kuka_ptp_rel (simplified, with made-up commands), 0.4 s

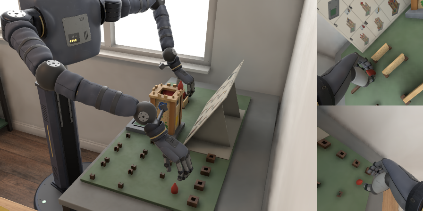R joints 76 17 -96 46 74 -38 22, 746 -126 104, 0 0 -100, 96 27 0, 34, tips 15 22 125, 21 71 125, 4 72 125, -12 72 122, -28 73 109. L joints 80 92 -130 116 5 -29 89, 362 447 32, 0 0 -100, -99 -12 0, 17, tips 15 -32 124, 21 -64 125, 4 -64 125, -13 -59 122, -28 -61 109. Torso joints 764. Base. Camera 1214 -785 784, -56 68 -48, 76 65 2

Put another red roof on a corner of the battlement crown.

R: PTP_REL {A1 -0.05, A2 -0.10, A3 0.06, A4 -0.24, A5 0.14, A6 0.02, A7 -0.22}
R: GRIP(34.2)
L: PTP_REL {A1 -0.19, A2 4.87, A3 8.09, A4 6.58, A5 14.67, A6 -2.08, A7 -17.89}
L: GRIP(1.7)
